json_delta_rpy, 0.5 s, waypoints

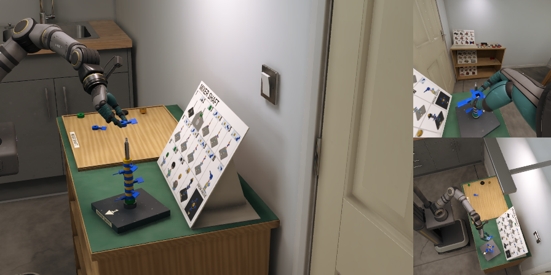R 450 -404 244, 57 -35 -75, -52 -85 0, 11, tips 14 23 105, 13 55 106, 6 37 57. Base. Camera 212 -1771 760, 30 87 -38, 94 -33 0

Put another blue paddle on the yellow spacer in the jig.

{"arm": {"position": {"x": -3.1, "y": -56.2, "z": -4.9}, "rotation": {"roll": -0.3, "pitch": -0.8, "yaw": 2.3}, "grip": 0.00, "thumb": {"thumb_x": -0.3, "thumb_y": 6.1, "thumb_z": -1.4}, "index": {"index_x": 0.3, "index_y": -6.4, "index_z": -1.8}, "middle": {"middle_x": 0.0, "middle_y": 0.0, "middle_z": 0.2}}, "base": {"forward": 0.1, "left": 0.1, "turn_left": 0.0}}
